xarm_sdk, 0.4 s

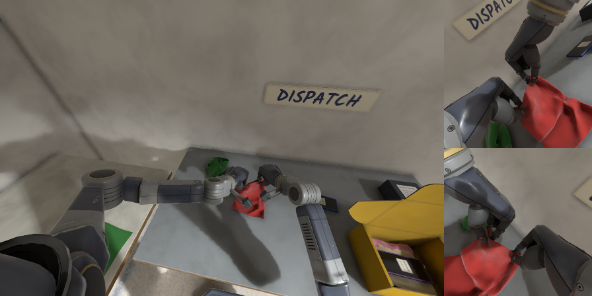R 557 -75 114, 28 19 -94, 83 44 33, 0, tips 15 38 125, 16 53 126, 6 45 62, -10 43 56, -22 42 51. L 537 -3 101, 31 -16 -94, -84 41 -34, 0, tips 17 -34 124, 17 -50 125, 7 -45 63, -10 -42 56, -22 -42 51. Base. Head 10 42. Camera 116 15 686, 73 13 -67, 17 -98 0
right.set_servo_cartesian([557.2, -74.6, 114.4, 160.5, -1.8, 118.6])
right.set_gripper_position(0)
right.move_thumb(15.3, 37.5, 125.1)
right.move_index(16.4, 52.6, 125.9)
right.move_middle(6.1, 44.9, 62.4)
right.move_ring(-10.2, 43.2, 56.0)
right.move_little(-22.0, 41.6, 51.0)
left.set_servo_cartesian([537.0, -3.3, 100.8, -159.9, -0.4, -116.1])
left.set_gripper_position(0)
left.move_thumb(16.6, -33.9, 124.4)
left.move_index(16.8, -50.1, 125.2)
left.move_middle(6.7, -45.1, 62.6)
left.move_ring(-9.8, -42.4, 56.1)
left.move_little(-21.9, -41.9, 51.2)
base.move(0.0, 0.0, 0.0)
head.move(10.0, 42.1)

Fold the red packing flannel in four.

right.set_servo_cartesian([598.4, -75.4, 84.2, 158.6, -1.2, 118.2])
right.move_thumb(16.2, 51.2, 120.6)
right.move_index(18.5, 38.9, 120.9)
right.move_middle(6.1, 44.9, 62.8)
right.move_ring(-10.7, 42.7, 55.4)
right.move_little(-21.3, 40.9, 51.6)
left.set_servo_cartesian([572.7, -2.4, 74.8, -158.7, 0.4, -116.2])
left.move_thumb(16.4, -44.0, 121.1)
left.move_index(19.2, -39.7, 121.1)
left.move_middle(6.7, -44.3, 63.1)
left.move_ring(-9.9, -42.6, 55.9)
left.move_little(-21.4, -41.6, 51.4)
base.move(0.1, 0.2, 0.0)
